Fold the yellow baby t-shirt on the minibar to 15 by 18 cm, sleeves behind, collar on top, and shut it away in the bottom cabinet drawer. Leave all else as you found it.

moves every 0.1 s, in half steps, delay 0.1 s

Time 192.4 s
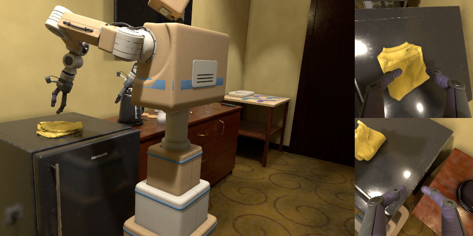C513 R415566628447585500501500600033t500475646i500524646e492483657 L357567564462592505438470572050t500534646i500467646e388477513

L526496506490534503500e508488509
L525496507489534504500
L525496507491534505500
L525498507491534505500
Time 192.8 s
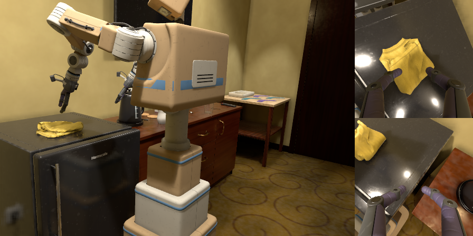C513 R415566627447585500501500600033t500475646i500524646e492483657 L362567566462592508459475588050t500534646i500467646e390474514

L525498507489534507500
L522498507489532507500e501510508
L522498507489532507500
L522498507491534505500
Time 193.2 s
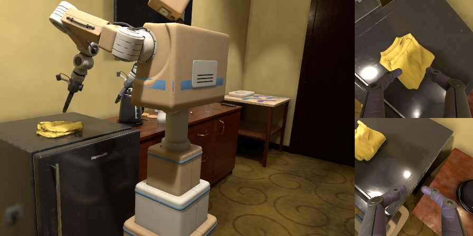C513 R415565628447585500501500600033t500475646i500524646e492483657 L367567568460591511483481597050t500534646i500467646e391473516

L522496507491534505500
L521496506489532507500
L521498506489534507500
L519498508491534505500
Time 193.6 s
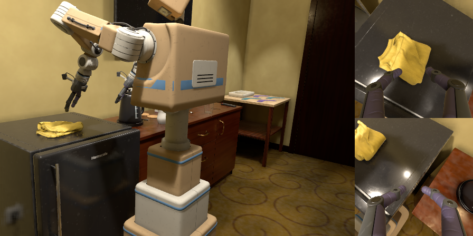C513 R415566628447585500501500600033t500475646i500524646e492483657 L371567570459590514509489599050t500534646i500467646e392472517

L518498507491534505500
L518498507491532505500
L516498505493526505500
L512498504495518503500
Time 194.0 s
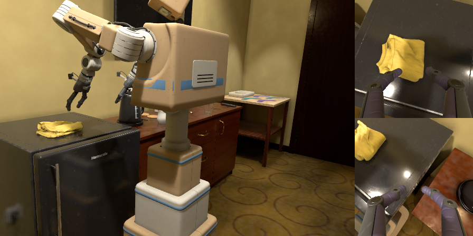C513 R415566628447585500501500600033t500475646i500524646e492483657 L375567572459589518533497594050t500534646i500467646e393471518

L506496502496510502500
L501496498
hold
hold
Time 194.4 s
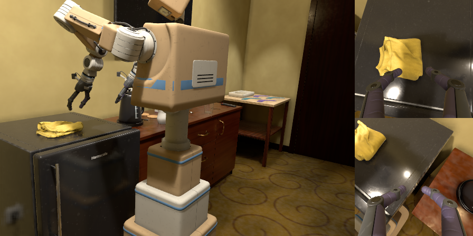C513 R415566628447585500501500600033t500475646i500524646e492483657 L376567573459589519542500591050t500534646i500467646e394471519

hold
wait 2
L500498500
L499498502
hold
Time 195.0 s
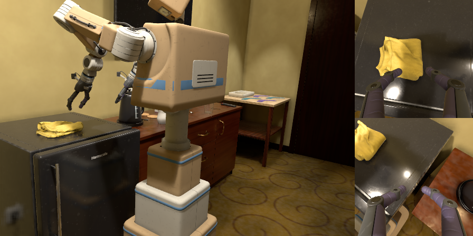C513 R415566628447585500501500600033t500475646i500524646e492483657 L376567573459589519541500591050t500534646i500467646e394471519

hold
hold
L498504503t500495500i500505500
L491512511
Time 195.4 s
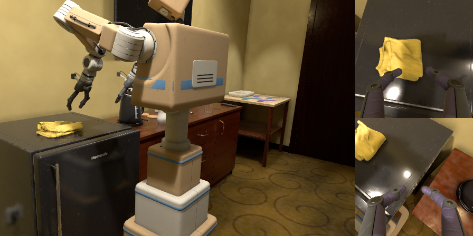C513 R415565628447585500501500600033t500475646i500524646e492483657 L376567573459589519541500591050t500534646i500467646e394471519

L488520518t500495500i500505500
L485526522t500496499i500506499e494540511
L484532523t500488497i500517496e494546511
L485532519t500499500i500501500
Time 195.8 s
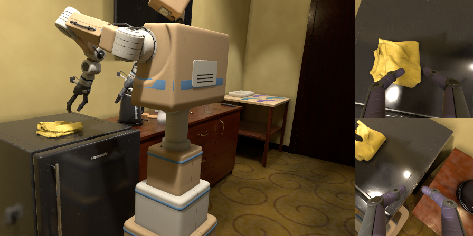C513 R415566628447585500501500600033t500475646i500524646e492483657 L372572577459589518541500591036t500527646i500474646e393476522

L488534516501500498500t500503501i500496501
L490534513
L493536509
L495536506e501540508
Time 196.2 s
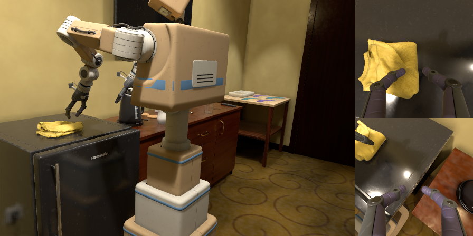C513 R415565628447585500501500600033t500475646i500524646e492483657 L369580581460590518541500591037t500527646i500474646e394484525

L496538505e498548503
L497540500
L498532499
L501522498
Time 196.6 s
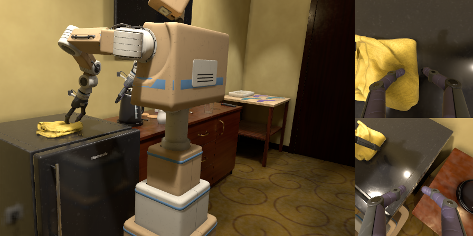C513 R415566628447585500501500600033t500475646i500524646e492482657 L368589582460590518541500591038t500527646i500473646e394492526

L501510498
hold
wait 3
L501500498i500499501
hold
